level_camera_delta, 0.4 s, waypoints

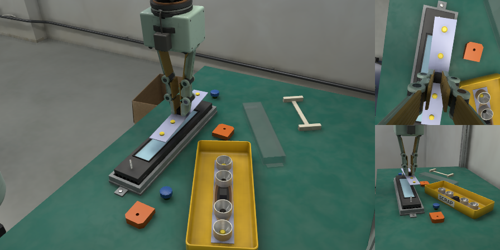R -39 467 759, 2 100 1, 89 -1 -45, 15. Camera 578, -2 57 82, 100 4 0

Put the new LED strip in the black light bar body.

R467518482499506502495
